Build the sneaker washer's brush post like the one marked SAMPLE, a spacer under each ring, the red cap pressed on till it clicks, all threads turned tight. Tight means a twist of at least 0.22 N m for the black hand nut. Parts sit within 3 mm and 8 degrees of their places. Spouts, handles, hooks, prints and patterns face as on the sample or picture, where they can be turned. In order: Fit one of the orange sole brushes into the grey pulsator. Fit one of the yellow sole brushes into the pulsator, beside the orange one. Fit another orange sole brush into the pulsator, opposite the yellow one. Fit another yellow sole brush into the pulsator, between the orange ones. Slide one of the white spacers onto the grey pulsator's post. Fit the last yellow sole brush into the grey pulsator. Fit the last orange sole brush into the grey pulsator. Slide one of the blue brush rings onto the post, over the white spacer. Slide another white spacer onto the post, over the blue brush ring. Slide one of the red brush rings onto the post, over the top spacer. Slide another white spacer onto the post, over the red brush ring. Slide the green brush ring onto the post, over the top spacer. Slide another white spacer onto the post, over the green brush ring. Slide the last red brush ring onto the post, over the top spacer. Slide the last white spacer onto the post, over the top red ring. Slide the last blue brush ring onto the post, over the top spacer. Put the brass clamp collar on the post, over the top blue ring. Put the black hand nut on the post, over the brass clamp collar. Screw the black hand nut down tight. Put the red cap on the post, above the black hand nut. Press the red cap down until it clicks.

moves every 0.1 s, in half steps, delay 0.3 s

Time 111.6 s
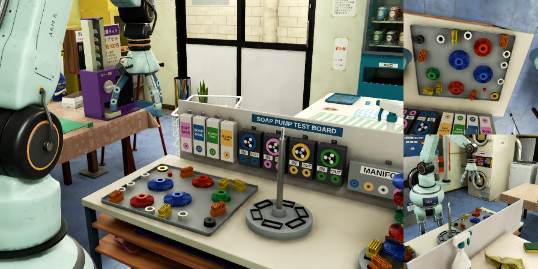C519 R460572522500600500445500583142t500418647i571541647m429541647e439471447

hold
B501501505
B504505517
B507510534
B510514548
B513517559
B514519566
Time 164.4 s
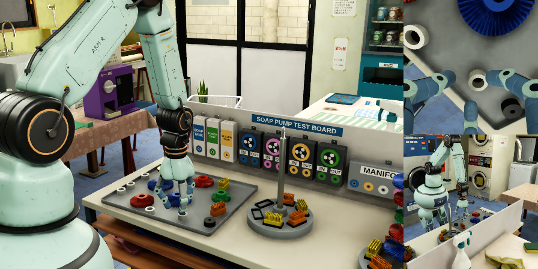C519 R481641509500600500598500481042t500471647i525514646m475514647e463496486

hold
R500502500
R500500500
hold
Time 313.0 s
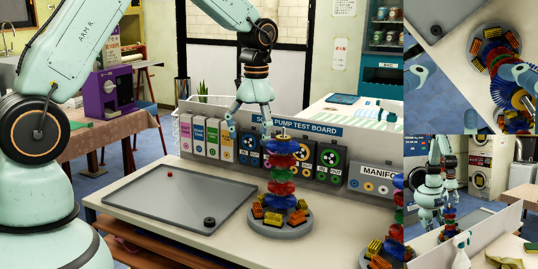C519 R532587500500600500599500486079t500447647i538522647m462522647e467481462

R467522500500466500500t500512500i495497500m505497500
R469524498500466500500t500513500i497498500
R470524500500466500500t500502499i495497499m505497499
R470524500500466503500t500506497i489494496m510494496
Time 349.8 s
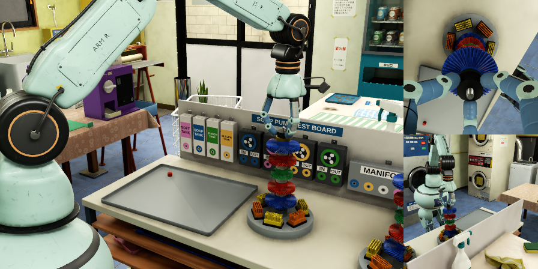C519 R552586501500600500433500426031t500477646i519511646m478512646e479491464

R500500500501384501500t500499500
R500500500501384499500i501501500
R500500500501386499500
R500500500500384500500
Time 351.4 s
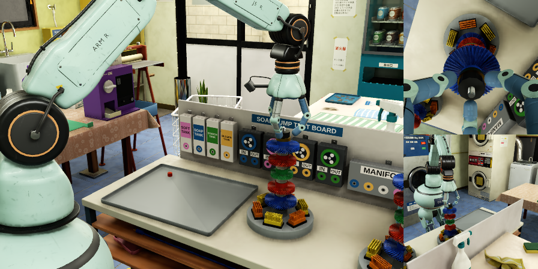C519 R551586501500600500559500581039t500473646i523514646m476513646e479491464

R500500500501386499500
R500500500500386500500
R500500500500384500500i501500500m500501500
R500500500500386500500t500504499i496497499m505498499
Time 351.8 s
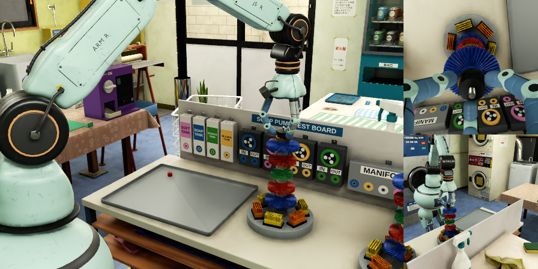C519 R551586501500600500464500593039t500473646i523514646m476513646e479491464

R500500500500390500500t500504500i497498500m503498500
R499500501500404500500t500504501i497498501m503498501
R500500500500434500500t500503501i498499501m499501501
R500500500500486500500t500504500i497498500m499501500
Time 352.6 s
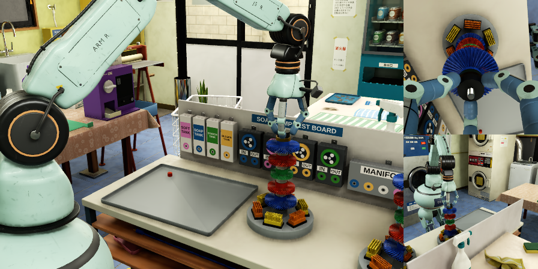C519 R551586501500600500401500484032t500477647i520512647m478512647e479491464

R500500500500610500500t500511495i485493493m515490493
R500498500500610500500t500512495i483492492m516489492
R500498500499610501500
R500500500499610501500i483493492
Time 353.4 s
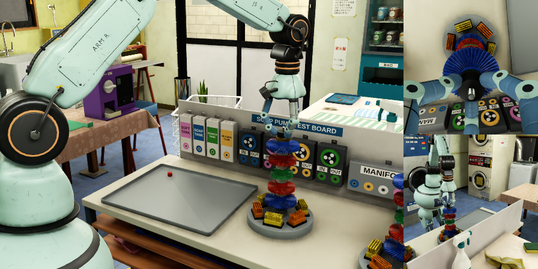C519 R551586501500600500474500597027t500480646i519509646m481512646e479491464

R501500499500612500500t500512494i482494491m514488491
R501500499500610500500
R501500499500608500500
R501498499500612500500
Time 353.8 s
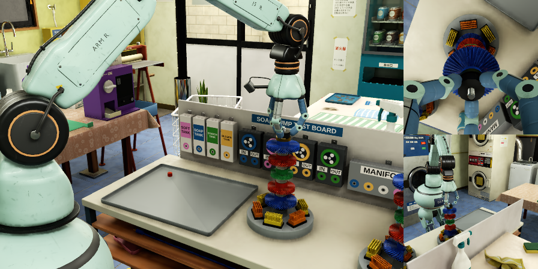C519 R551586501500600500563500577027t500479646i520509646m482512646e479491464

R501498499499610501500
R501498499499610501500
R500498497499610499500
R500498497499612499500
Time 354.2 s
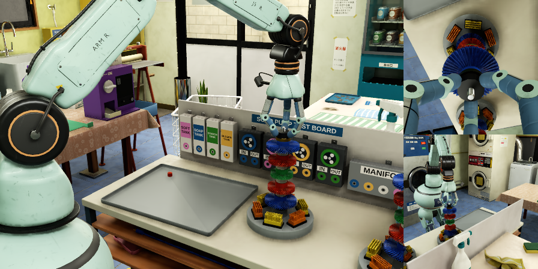C519 R551586502500600500600500505027t500479646i519509645m481511646e479491464

R500498497500608500500
R500498497500598500500
R500498497500582500500i482496492m514489492
R500498497500568500500
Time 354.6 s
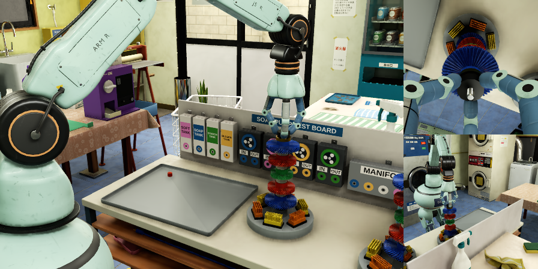C519 R551586502500600500571500429027t500479646i519509645m481511646e479492464

R500498497500560500500
R500498497497554500500
R501498499497552500500t501513494m512486492
R501500499500548500500
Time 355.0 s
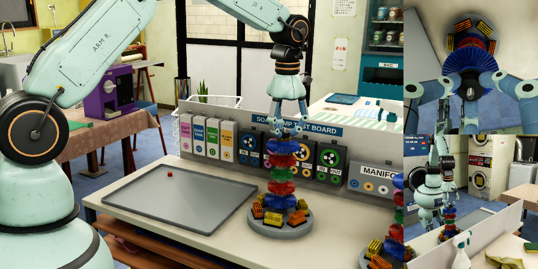C519 R551586502500600500514500401027t500479646i519508645m482512646e479491464

R499498499500542500500
R499498499500526500500t501513494i481499492m511484492
R499498499500510500500
Rt501513494i479500492m510483492
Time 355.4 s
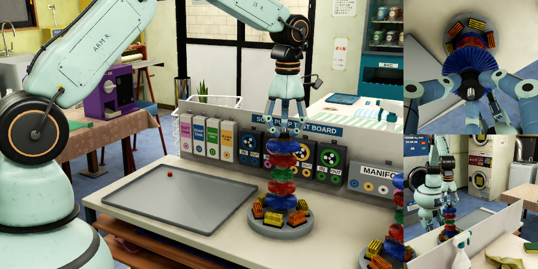C519 R552586502500600500480500402026t500479646i520508645m483513646e479492464

hold
R499498499500506500500t501515494i477500491m511482491
R499498499500524500500t501516493i476499490m513481490
R499498499500544500500t501516493
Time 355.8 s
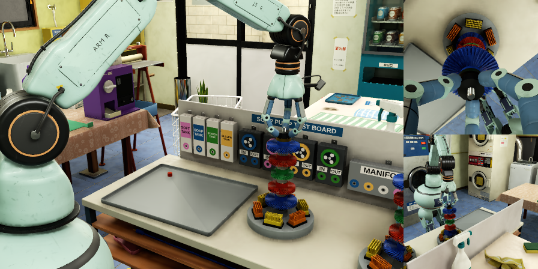C519 R551586502500600500465500406027t500479646i520507645m483512646e479491464

R499500499499550501500t501516492m513480489
R499500499499548501500t501516493i475500490m512480490
R500500497500530500500t501516493i475500489
R499500499t501516492i475501489m512478489
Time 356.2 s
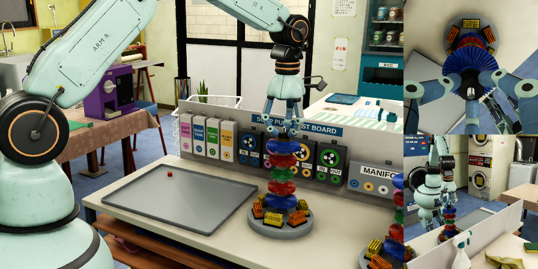C519 R551586502500600500450500413026t500479646i520507645m483512646e479491464

Rt501516492i477502490
Rt501516492i477503490m513477488
Rt501512495i483498493m513484492
Rt500504498i494500498m504494498
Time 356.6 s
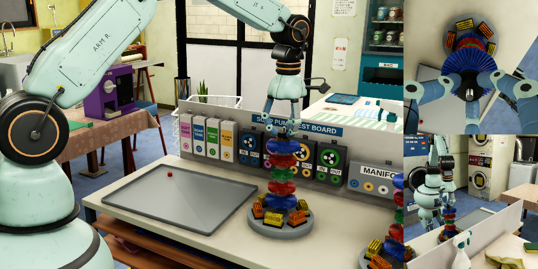C519 R552586501500600500433500426026t500479646i518506645m482513646e479491464

R499498501500494500500t500499500i501501500m499500500
R499500501500474500500t500497500i502502500m497501500
R499500501500450500500t500496500i502503500m496501500
R499500501500420500500i502502500m497501500
R500500500500398500500t500499500
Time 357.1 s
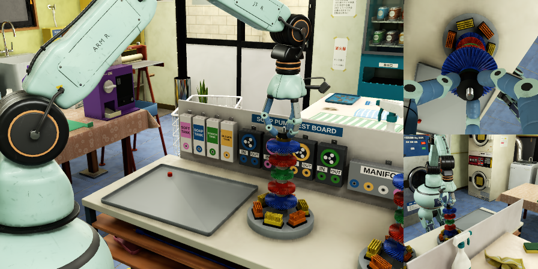C519 R552586501500600500434500425029t500477646i520506645m482514646e479491464

R500500500500388500500
R500500500500386500500i499504501m499498500
R500500500501386501500t500504499i494501499m504495499
R501500499501392501500t500504500i496501501m502496500
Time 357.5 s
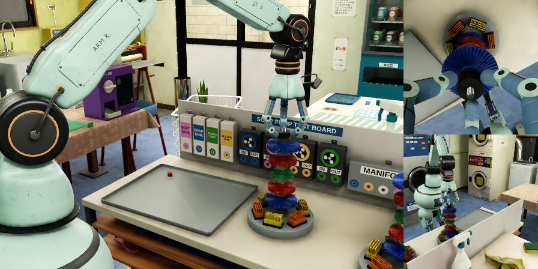C519 R551586501500600500485500401036t500474646i523509646m478515646e479492464

R501500499501408499500t500504501i496499501m503498501
R500500500501434499500t500498501i502501501m503498501
R500500500500488500500t500503498i496497498m504498498
R500500500499532501500t500511495i487491493m512493494
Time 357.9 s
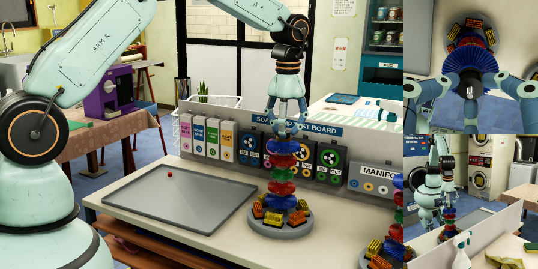C519 R552586501500600500571500430031t500476646i519512646m480511646e479492464

R500500500500546500500t500514494i484490491m515492491
R500498500500544500500t500512495i484492492m513491493
R500498500500540500500i484494493
R500498500500540500500t500513494i481494491m513488492
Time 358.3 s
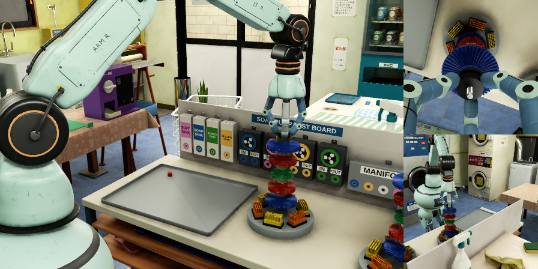C519 R552586501500600500572500431028t500477646i519510646m482511646e479492464

R500498500500536500500t500515494i479495490m514485491
R500498500500532500500t500516493i476495488m515482489
R500498500500520500500i475497488m514481489
Ri474498488m512479489
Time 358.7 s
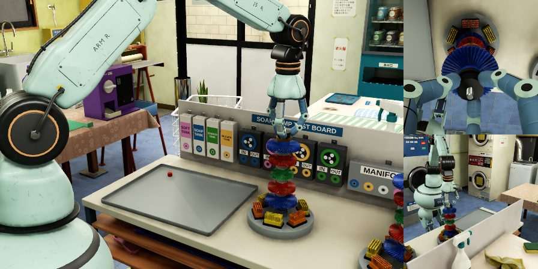C519 R552586501500600500549500413027t500478646i520507646m485514645e479492464

Ri474499489m512478489
hold
Rt500512495i482497492m512485492
Rt500504499i494500498m504494498
Rt500499500i501501500m500501500
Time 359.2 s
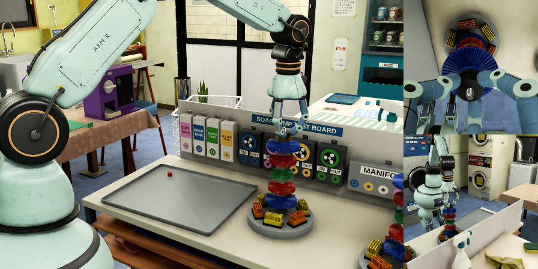C519 R552586501500600500538500408026t500478646i519506645m485515645e479492464

Rt500497500i503502500m498501500
Rt500496500i503503500m496501500
hold
Rt500499500m498501500
Ri502503500m497499500
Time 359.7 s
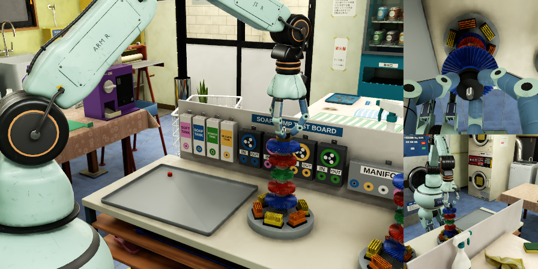C519 R552586501500600500538500408031t500476646i522506646m484517646e479492464

Rt500499500i501504500m496498500
Ri501504500
Ri500503501m497498501
hold
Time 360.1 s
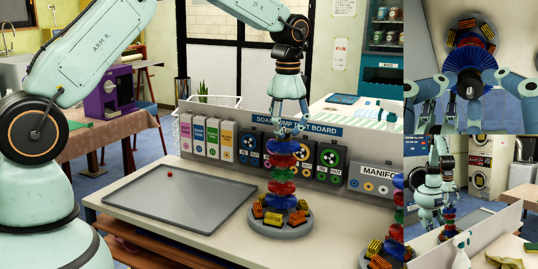C519 R551586501500600500538500407036t500473646i524510646m480517646e479492464

hold
Rt500504500i495498500m504497500
hold
Rt500504500i495498500m504497500
Rt500504500i496498500m504497500
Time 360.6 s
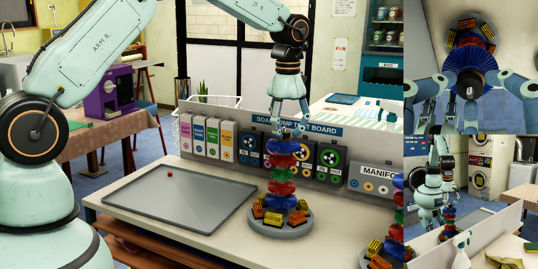C519 R552586501500600500538500407040t500472646i524513647m476514647e479492464

Rt500504499i494497498m505497498
Rt500513494i483490491m516491491
Rt500521489i473484482m526485483
Rt500523488i471483480m528484481
R500498500500510500500
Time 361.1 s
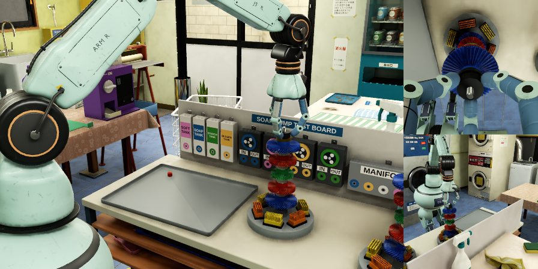C519 R552586501500600500538500407029t500477647i519511647m481511647e479492464

R500498500500524500500i473483481
R500498500500534500500
R500498500499538499500m526483482
R500498500499538499500
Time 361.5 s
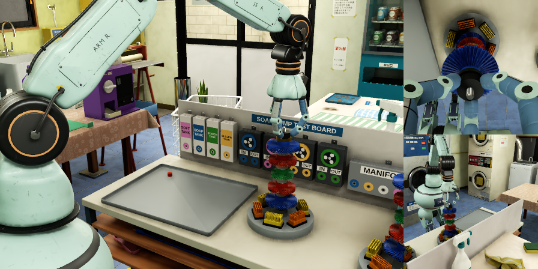C519 R552586501500600500533500405026t500478646i518510646m482511646e479492464

R500498500500538500500i470488481m524481482
R501498499500530500500i469490481m522479483
R501498499500514500500
Ri468493481m520476482
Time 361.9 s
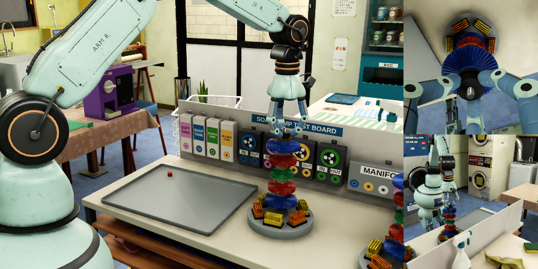C519 R551586501500600500509500400026t500479646i520507646m485513645e479491464

hold
Ri467494481m519475482
R501498499500510500500t500525486i463492477m523472478
R501498499500526500500t500526485i462492476m524471477
R501498499500536500500
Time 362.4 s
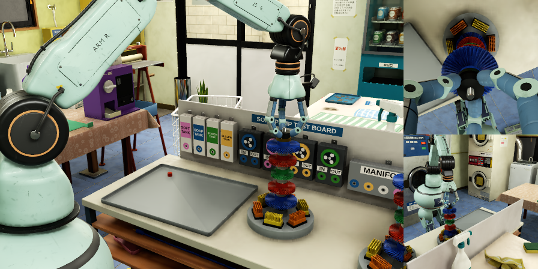C519 R551586501500600500496500400026t500479646i520505645m486515645e479492464

R500498500500538500500i462494475m523469476
R497498500499530501500i464496477m524468475
Ri465498478m524466475
hold
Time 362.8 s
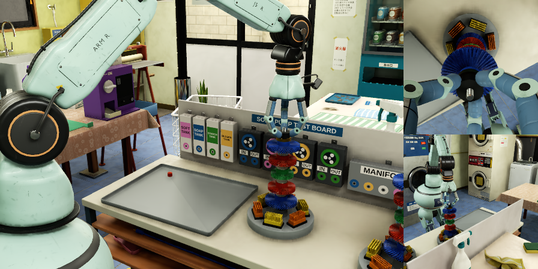C519 R552586501500600500481500402025t500479645i518503645m485515645e479492464

Rt501526485i466500479m524464474
hold
Rt500514494i483495491m518480488
R497496503500500497500t500499500i500499500m501500500
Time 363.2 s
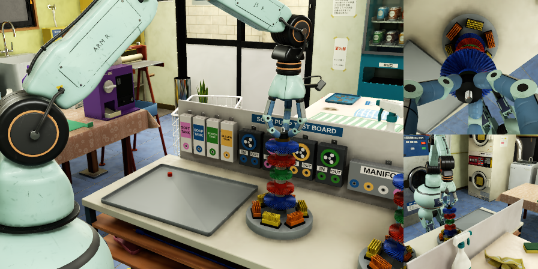C519 R552586501499600500469500405024t500480645i516503644m484516646e479492464

R497496503501496499500t500498500i502501500m498501500
R496498501500494500500t500496500i502503500m496501500
R496488501500494500500t500496500i502502499m496500500
R496470501
R501462510t500502501i500506501m500492500
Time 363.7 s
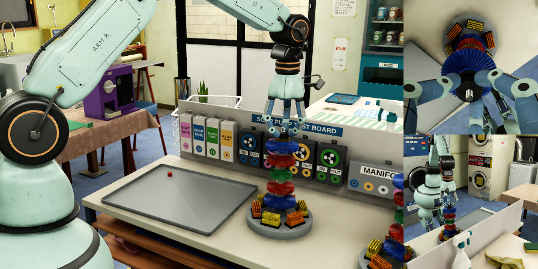C519 R551586501500600500470500405028t500478645i519504645m484519646e479491464

R504468526t500502501i501507502m501493500
R499482544499498501500t500503501m501494500
R491498556500496500500t500499500i499502500m500499500
R478512565500492500500t500505498i492496497m506496497
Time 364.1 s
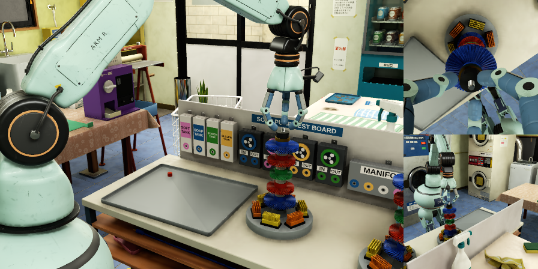C519 R551580502500600500473500404033t500475646i521507645m480517646e477490464

R465524569500490500500t500503500i497498500m501499500
R451532574500486500500t500503499i497498499m503498499
R435544577500482500500t500507498i493496497m508495497
R425550575500480500500t500501500i499499500m501499500
